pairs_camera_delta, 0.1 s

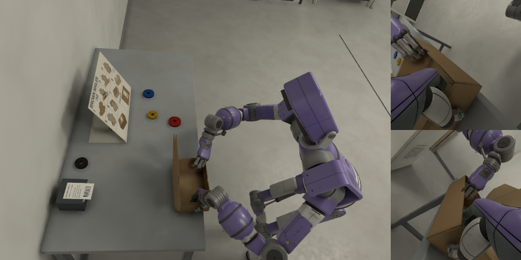R 10 165 1467, -48 64 60, 1 69 -73, 21, tips 15 32 123, 21 68 125, 4 68 125, -12 67 122. L 4 353 1329, -48 73 49, -1 55 -84, 3, tips 16 -39 123, 19 -58 125, 4 -55 124, -12 -51 121. Base. Camera 2054, 11 -63 -77

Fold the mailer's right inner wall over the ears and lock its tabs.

R: position x=+0 y=-2 z=+2 rotation rx=-5.5 ry=-0.1 rz=-0.7 grip=-16 thumb thumb_x=+1 thumb_y=+6 thumb_z=-1 index index_x=+0 index_y=-3 index_z=+0 middle middle_x=+0 middle_y=-3 middle_z=-1 ring ring_x=+0 ring_y=-4 ring_z=-1 | L: position x=+0 y=+1 z=+2 rotation rx=-0.2 ry=+0.1 rz=-0.1 grip=-3 thumb thumb_x=+2 thumb_y=-37 thumb_z=-21 index index_x=+1 index_y=+22 index_z=-9 middle middle_x=+1 middle_y=+9 middle_z=-5 ring ring_x=+0 ring_y=+2 ring_z=-1 | base forward=+0 left=+0 turn_left=+0.0
